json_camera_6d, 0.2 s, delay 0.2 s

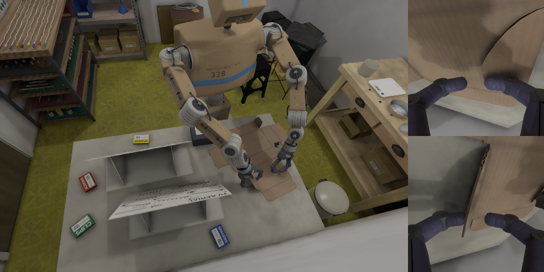R 250 226 980, 47 57 67, 78 -62 -2, 21, tips 0 -19 130, 0 18 131. L 382 190 1032, -19 87 46, 90 -4 43, 20, tips 0 18 130, 0 -18 130. Base. Camera 973, 6 -52 -85
{"right": {"position": [0.250, 0.226, 0.980], "rotation": [-0.403, -0.538, 0.740, 0.784, -0.620, -0.023], "gripper": 0.021, "thumb": [0.000, -0.019, 0.130], "index": [0.000, 0.018, 0.131]}, "left": {"position": [0.382, 0.190, 1.032], "rotation": [-0.393, -0.496, 0.775, 0.900, -0.036, 0.434], "gripper": 0.020, "thumb": [0.000, 0.018, 0.130], "index": [0.000, -0.018, 0.130]}, "base": [0.000, 0.000, 0.000]}

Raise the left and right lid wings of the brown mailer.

{"right": {"position": [0.282, 0.209, 0.981], "rotation": [-0.407, -0.538, 0.738, 0.754, -0.654, -0.061], "gripper": 0.020, "thumb": [0.000, -0.018, 0.129], "index": [0.000, 0.018, 0.131]}, "left": {"position": [0.383, 0.191, 1.037], "rotation": [-0.400, -0.498, 0.769, 0.888, -0.003, 0.460], "gripper": 0.030, "thumb": [0.000, 0.029, 0.136], "index": [0.000, -0.019, 0.130]}, "base": [0.000, 0.000, 0.000]}
